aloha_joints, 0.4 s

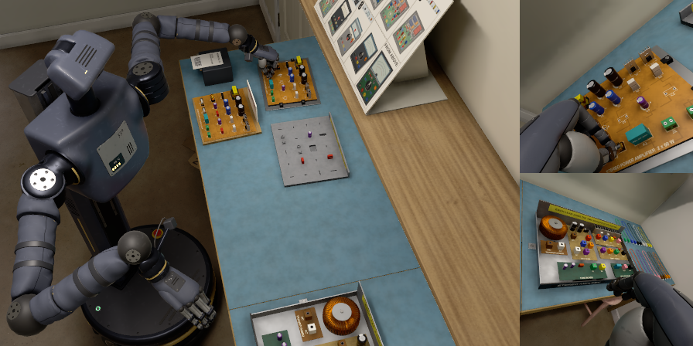R joints 69 58 -47 113 -119 92 -136, 543 -280 223, 0 0 -100, 100 0 0, 96, tips 15 -12 123, 21 106 124, 4 106 125, -13 107 122, -28 104 102. L joints 97 133 -110 99 73 -40 16, 195 715 33, 1 1 -100, -74 -67 -1, 0, tips 14 -41 124, 17 -50 125, 7 -44 69, -10 -41 62, -21 -40 56. Torso joints 635. Base. Camera 1069 -729 1486, -35 53 -77, 87 50 -6
[1.702, 2.315, -1.924, 1.724, 1.274, -0.693, 0.275, 0.00, 0.014, -0.041, 0.124, 0.017, -0.050, 0.125, 0.007, -0.044, 0.069, -0.010, -0.041, 0.062, -0.021, -0.040, 0.056, 1.196, 1.004, -0.820, 1.981, -2.079, 1.599, -2.371, 1.00, 0.015, -0.012, 0.123, 0.021, 0.106, 0.124, 0.004, 0.106, 0.125, -0.013, 0.107, 0.122, -0.028, 0.104, 0.102, 0.635, 0.000, 0.000, 0.000]

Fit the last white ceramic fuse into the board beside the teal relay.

[1.659, 2.326, -1.849, 1.751, 1.310, -0.746, 0.268, 0.00, 0.016, -0.048, 0.122, 0.019, -0.043, 0.122, 0.007, -0.044, 0.069, -0.010, -0.040, 0.063, -0.021, -0.040, 0.056, 1.198, 1.003, -0.819, 1.979, -2.078, 1.600, -2.373, 1.00, 0.015, -0.012, 0.123, 0.021, 0.106, 0.124, 0.004, 0.106, 0.125, -0.013, 0.107, 0.122, -0.028, 0.104, 0.102, 0.634, 0.000, 0.000, 0.000]
